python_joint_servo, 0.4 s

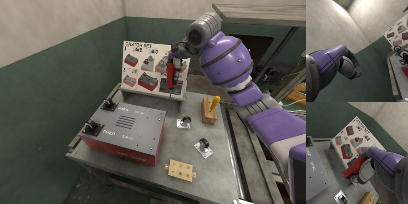R joints 60 39 -24 108 43 -100 28, 514 -232 364, 0 0 -100, 100 5 0, 36, tips 15 20 124, 24 71 125, 6 71 125, -10 42 56. L joints -12 20 55 121 89 -56 -46, 340 430 306, 70 -12 -71, -70 12 -71, 18, tips 15 -30 125, 21 -64 125, 4 -63 126, -12 -63 122. Torso joints 527. Base. Head -15 45. Camera 97 -22 646, 68 -19 -71, -27 -96 0
right.servo_j([1.048, 0.681, -0.423, 1.883, 0.747, -1.740, 0.497])
right.gripper.move(0.036)
right.move_thumb(0.015, 0.020, 0.124)
right.move_index(0.024, 0.071, 0.125)
right.move_middle(0.006, 0.071, 0.125)
right.move_ring(-0.010, 0.042, 0.056)
left.servo_j([-0.210, 0.353, 0.960, 2.116, 1.562, -0.972, -0.808])
left.gripper.move(0.018)
left.move_thumb(0.015, -0.030, 0.125)
left.move_index(0.021, -0.064, 0.125)
left.move_middle(0.004, -0.063, 0.126)
left.move_ring(-0.012, -0.063, 0.122)
torso.move(0.527)
base.move(0.000, 0.000, 0.000)
head.move(-0.269, 0.786)

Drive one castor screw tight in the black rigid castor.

right.servo_j([1.136, 0.511, -0.537, 1.903, 0.737, -1.798, 0.520])
right.gripper.move(0.021)
right.move_thumb(0.019, 0.059, 0.110)
right.move_index(0.022, 0.051, 0.119)
right.move_middle(0.005, 0.052, 0.118)
right.move_ring(-0.010, 0.042, 0.057)
left.servo_j([-0.211, 0.352, 0.960, 2.116, 1.563, -0.972, -0.810])
